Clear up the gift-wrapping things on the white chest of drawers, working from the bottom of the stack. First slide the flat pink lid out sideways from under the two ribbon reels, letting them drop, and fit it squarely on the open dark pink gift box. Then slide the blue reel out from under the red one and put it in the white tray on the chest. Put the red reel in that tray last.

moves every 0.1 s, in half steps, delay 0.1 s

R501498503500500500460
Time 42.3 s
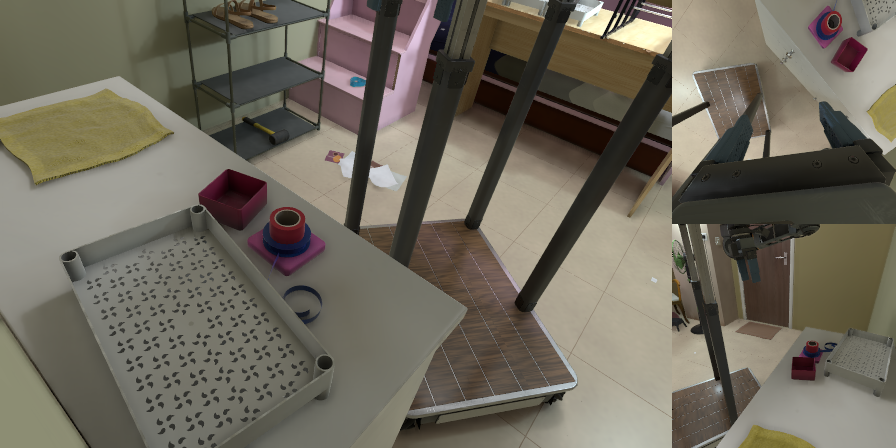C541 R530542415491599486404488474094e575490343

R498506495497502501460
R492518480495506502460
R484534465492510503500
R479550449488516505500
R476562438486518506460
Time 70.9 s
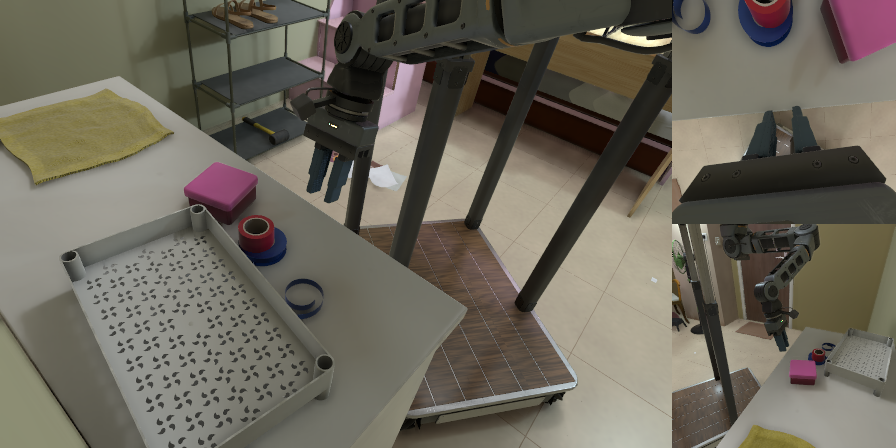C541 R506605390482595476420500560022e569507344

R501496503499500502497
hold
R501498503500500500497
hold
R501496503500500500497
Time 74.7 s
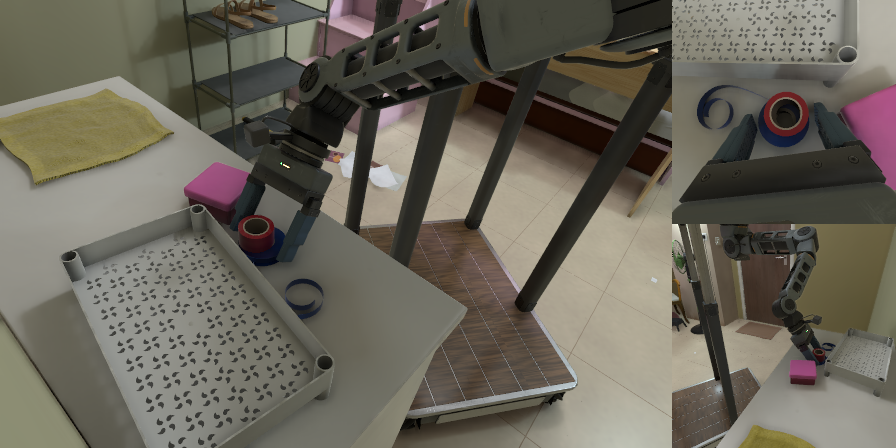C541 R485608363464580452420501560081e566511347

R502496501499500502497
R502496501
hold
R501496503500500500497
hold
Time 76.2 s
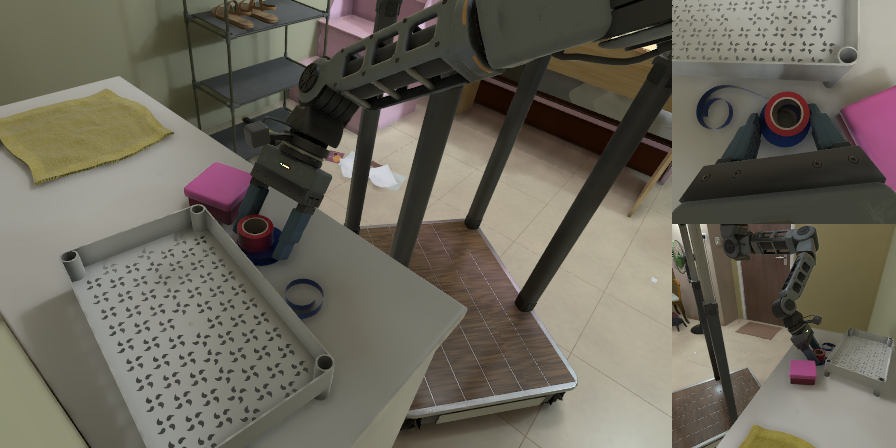C541 R485608363464580452420500560066e566510347

hold
R512494515
R523492530
R528492537501500498500
R524494532504500497500
R511494514511500492500
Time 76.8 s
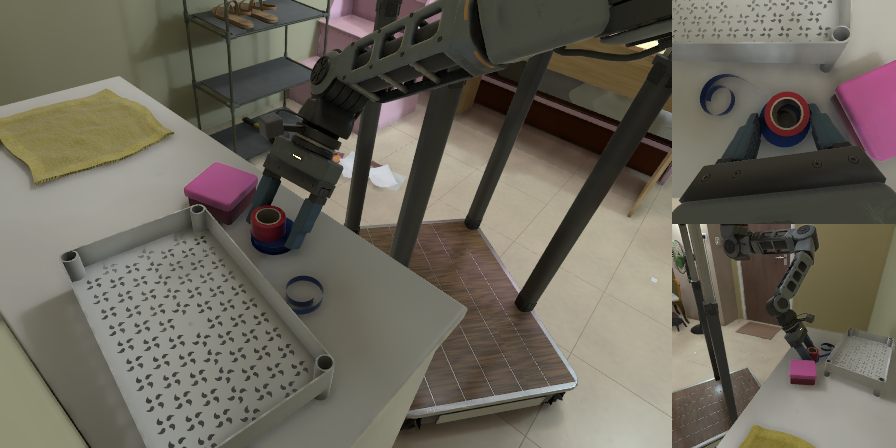C541 R490607369465581453420500560066e566509347

R495492493519500485500
R479488471527500478500
R479486476532500476500e514498487
R539488556524500483500e507484495
R603490641514500491500e501474503
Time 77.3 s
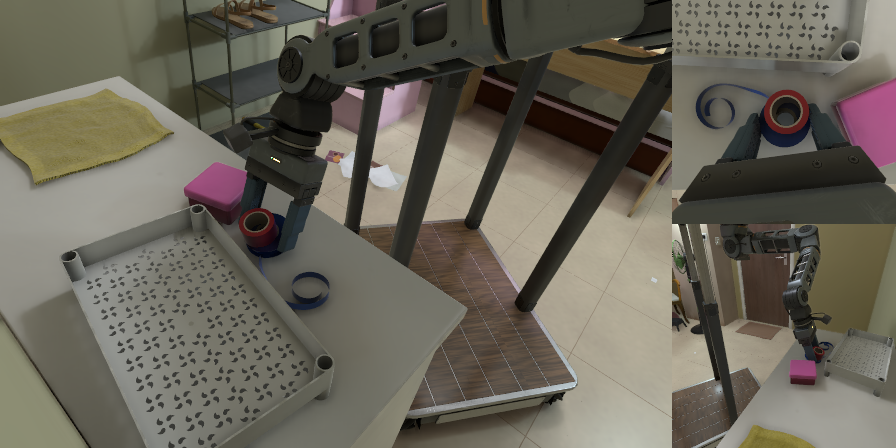C541 R490606370480594473420500560066e569507344

R609494643e493482510
R573496594e490492511
R538498549
R513496518
hold
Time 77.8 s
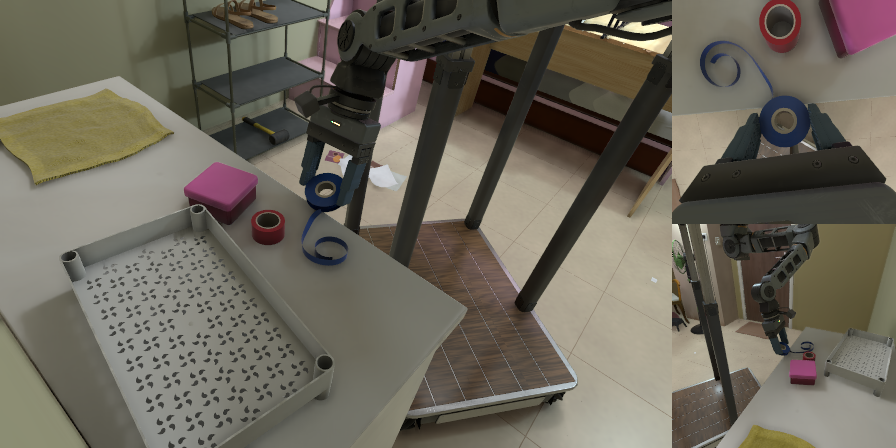C541 R507605392481595475420500560066e567505346

hold
hold
hold
hold
R500476500499500502500
R496452498497500505500
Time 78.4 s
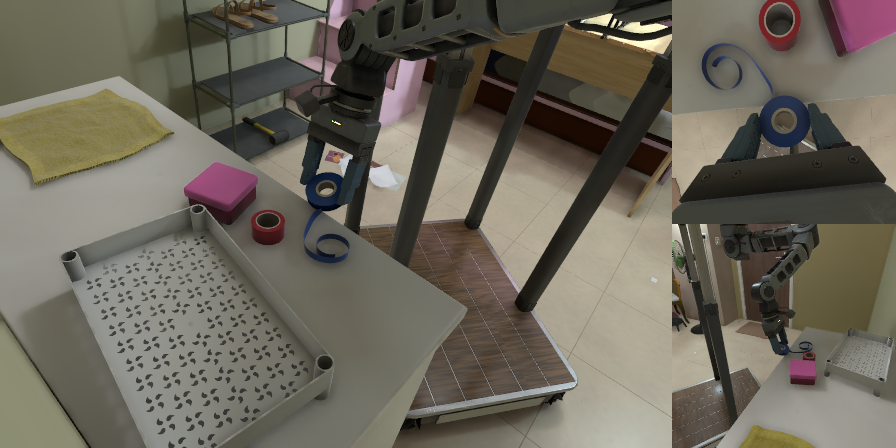C541 R507604392481595475420500560066e568504346

R494426495495500509500e515448497
R491408491495500511500e522432496
R483400480494500512500e527432496
R473406468494498512500e531462484
R458424451494498512500e531492475
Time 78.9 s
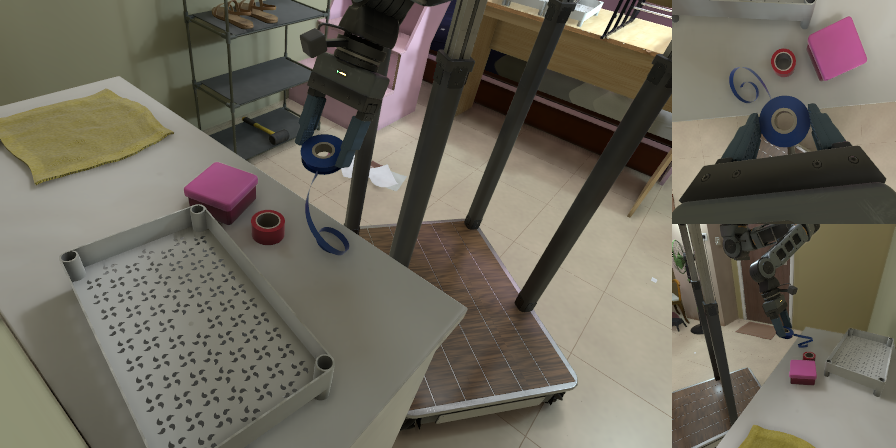C541 R503581387471591470420495560066e574490344

R445446436494500512500
R439470426495500511500
R436484422495498509500
R435494422495500509500e504514493
R435496422495500509500e500516496
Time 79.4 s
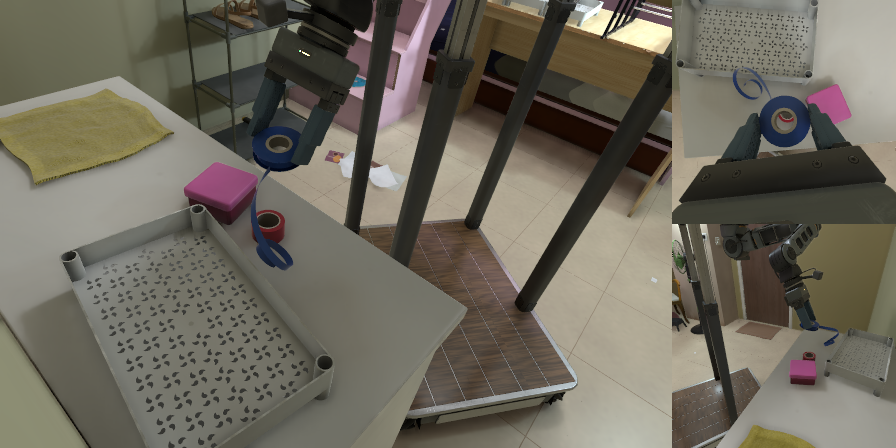C541 R486573367463587466420490560066e578492340

R436496420495500509500e497518496
R435496422495500509500e495524497
R435494424495500509500e487526503
R440496429496500507500e486524506
R452496444496500507500
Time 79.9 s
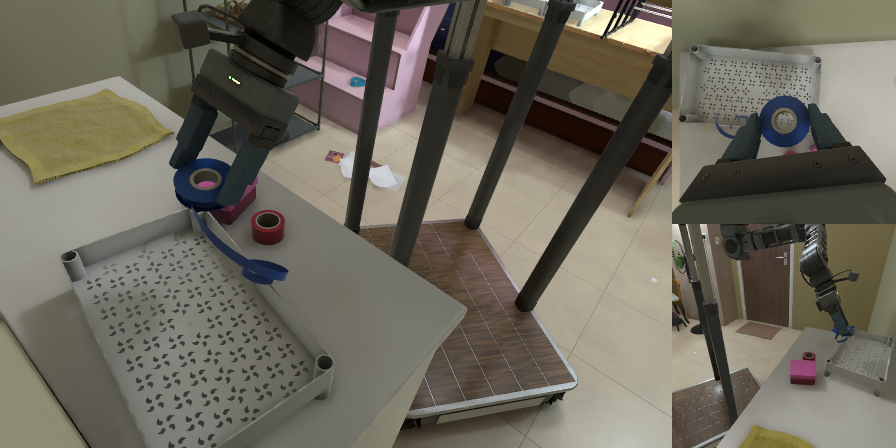C541 R468572345458583463421487560066e575498341

R468496461
R484496483498500504500
hold
hold
hold
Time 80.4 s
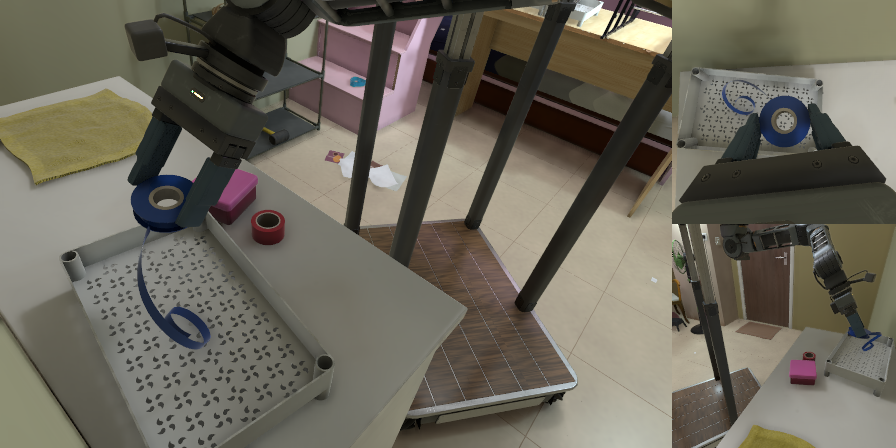C541 R464572340456581462421485560066e574500341

hold
hold
hold
hold
hold
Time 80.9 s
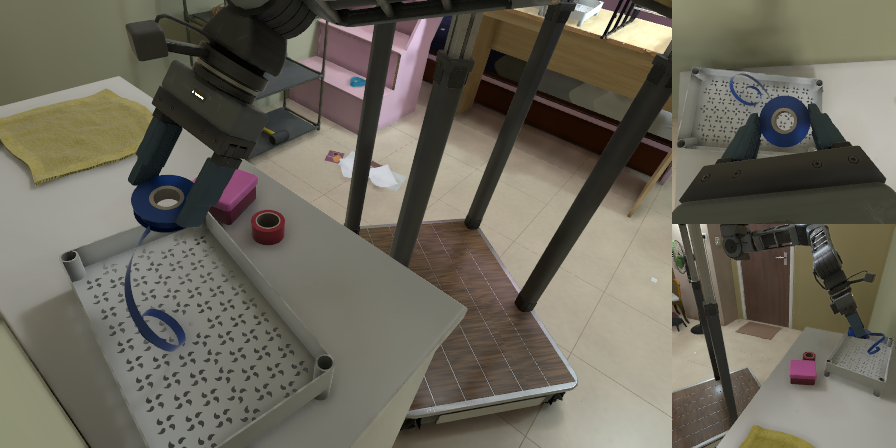C541 R464572340456581462421485560066e574500341

hold
hold
hold
hold
hold
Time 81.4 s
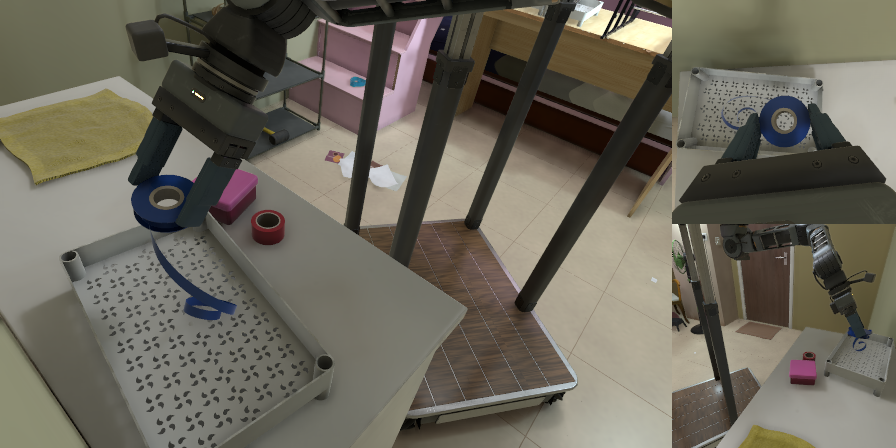C541 R464572340456581462421485560066e574500341

hold
R501514503
R501534503
R500558504
R499572506500498500500e486544506
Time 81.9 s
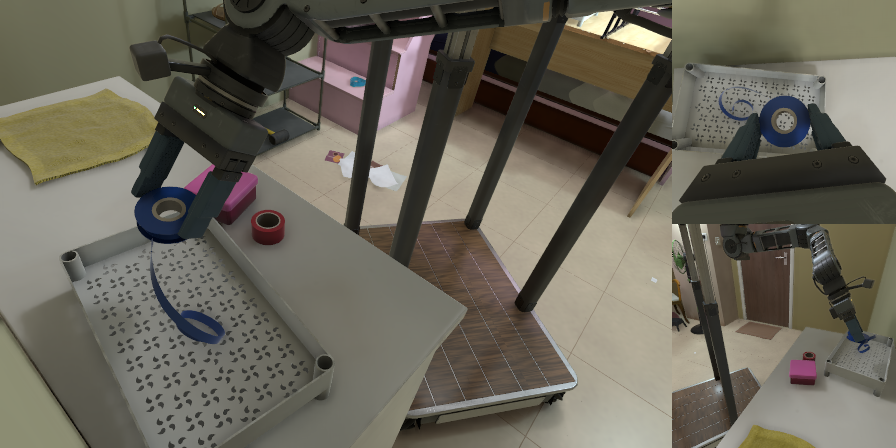C541 R464580340456581462421485560066e573505341

R499578506498498499500e480542512
R499572506495500497500
R499550506492500494500
R499528506488500492500
R499516506487500491500
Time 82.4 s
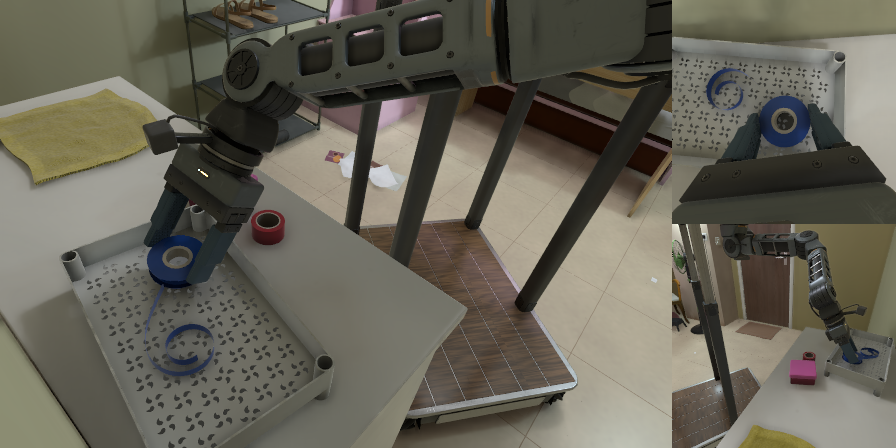C541 R463597341460581457420492560066e567515346

R500518504488500489500
R500516504492500494500
R500516504496500498500
R502508501
hold
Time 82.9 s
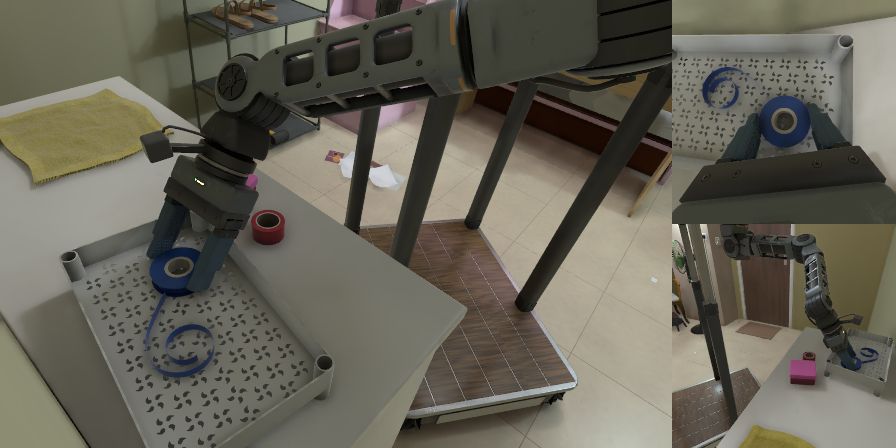C541 R462601342463580452420500560066e564517349

hold
R502502501500500500513
hold
hold
hold
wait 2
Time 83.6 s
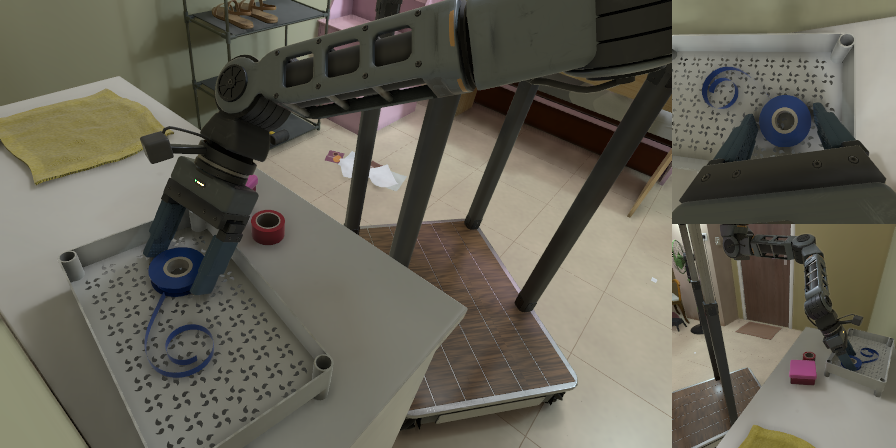C541 R462601341463580452420500560079e564518350

R503490504
R504472505
R508444511500502500500e509458491
R514422521501506498500e515438488
R526432533504516497500
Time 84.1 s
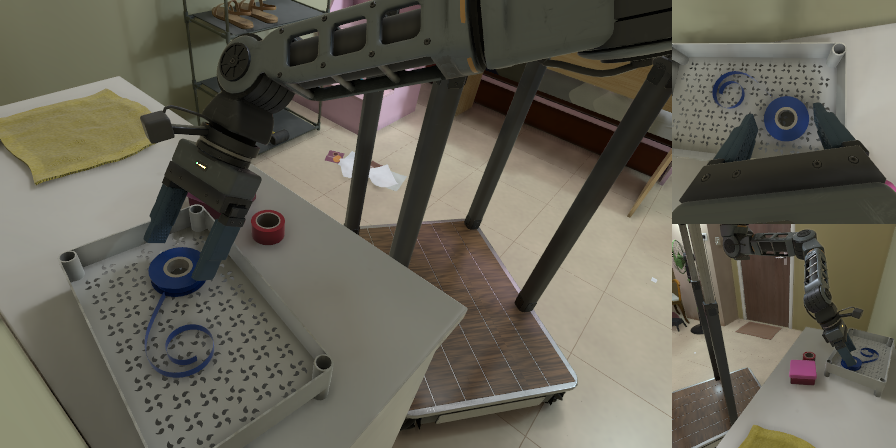C541 R464591344463580453421500562079e566510348

R539464547505526496500
R546486555505532494497
R546496560506534492500
R547500558506534492500e532480476
R547500558505534494500e532480478
